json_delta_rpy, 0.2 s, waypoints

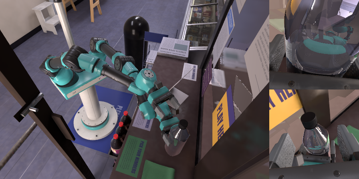R 932 0 1207, 96 -16 -22, -17 -98 -4, 75. L 1017 0 1056, 93 -37 -1, -37 -93 0, 94. Camera 1132 -396 1801, -49 46 -74, 67 74 1

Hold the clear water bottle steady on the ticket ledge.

{"right": {"position": {"x": 0.0, "y": -0.1, "z": 0.0}}, "left": {"position": {"x": -0.1, "y": 0.0, "z": 0.2}, "rotation": {"roll": 0.4, "pitch": -0.3, "yaw": 0.0}, "grip": 0.57}}
